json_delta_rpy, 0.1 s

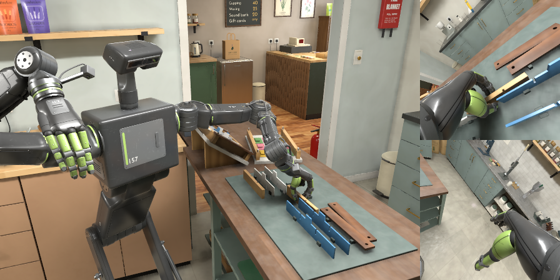R 360 -298 396, 0 1 -100, 100 0 0, 96, tips 15 -12 123, 21 106 124, 4 106 125, -13 107 122, -28 104 102. L 439 436 42, 0 0 -100, -36 -93 0, 23, tips 15 -28 125, 24 -66 125, 6 -66 125, -10 -41 66, -22 -39 59. Base. Camera 1044 -491 687, -72 59 -36, 65 76 -3

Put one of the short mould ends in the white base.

{"left": {"grip": 0.16, "thumb": {"thumb_x": -0.1, "thumb_y": -7.0, "thumb_z": -1.0}, "index": {"index_x": 0.0, "index_y": 4.2, "index_z": 0.0}, "middle": {"middle_x": 0.0, "middle_y": 5.2, "middle_z": -0.1}}}
